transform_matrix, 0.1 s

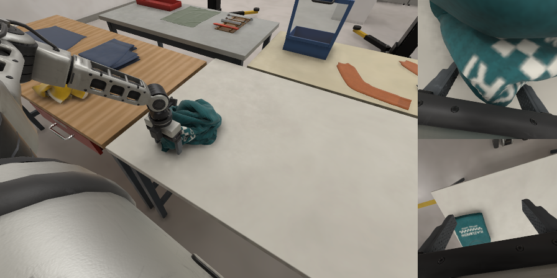R 269 -340 1368, 0 0 -100, 0 100 0, 110. L 361 403 820, -1 0 -100, 5 -100 0, 88. Base. Head 35 50. Camera 103 44 1350, 53 37 -77, 57 -82 0
right matrix: -1.000 0.000 0.000 0.269 0.000 1.000 -0.003 -0.340 0.000 -0.003 -1.000 1.368; gripper: 0.110
left matrix: 0.998 0.054 -0.008 0.361 0.054 -0.999 0.000 0.403 -0.008 0.000 -1.000 0.820; gripper: 0.088
base: 0.000 0.000 0.000
head: 0.610 0.872

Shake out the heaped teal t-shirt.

right matrix: -1.000 0.000 0.000 0.269 0.000 1.000 -0.002 -0.340 0.000 -0.002 -1.000 1.368
left matrix: 0.999 0.054 -0.007 0.361 0.054 -0.999 0.000 0.403 -0.007 0.000 -1.000 0.816
